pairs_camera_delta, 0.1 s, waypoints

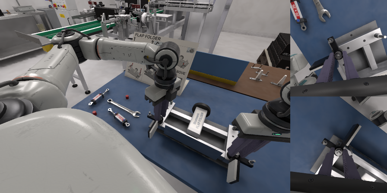R 300 181 393, 0 74 67, -99 -7 8, 24. L 62 80 503, 0 74 67, 75 -44 48, 24. Base. Camera 483, 0 -74 -67

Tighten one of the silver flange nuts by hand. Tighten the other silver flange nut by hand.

R: position x=+0 y=-1 z=+0 rotation rx=+0.1 ry=+0.2 rz=+0.3 grip=-24 | L: position x=+0 y=+0 z=+0 rotation rx=+0.0 ry=+0.2 rz=+0.2 grip=-24 | base forward=+1 left=+0 turn_left=+0.0
